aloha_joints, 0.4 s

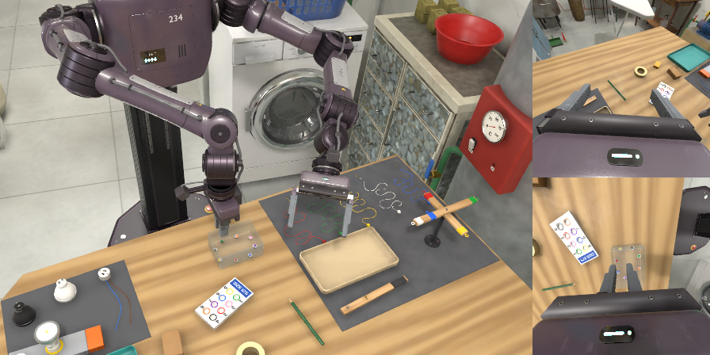R joints 104 3 -120 69 -67 23 68, 560 -20 930, 0 0 -100, -100 3 0, 18. L joints 61 50 -65 87 -33 -7 -107, 700 154 999, 69 -51 -52, -59 -80 0, 110. Torso joints 737. Camera 1280 -311 1850, -63 35 -70, 44 89 5
[1.073, 0.871, -1.130, 1.523, -0.569, -0.123, -1.868, 1.00, 1.821, 0.058, -2.095, 1.200, -1.177, 0.408, 1.190, 0.16, 0.737]

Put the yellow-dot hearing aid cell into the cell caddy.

[1.088, 0.874, -1.127, 1.529, -0.585, -0.124, -1.857, 1.00, 1.837, 0.059, -2.087, 1.204, -1.190, 0.417, 1.190, 0.16, 0.698]
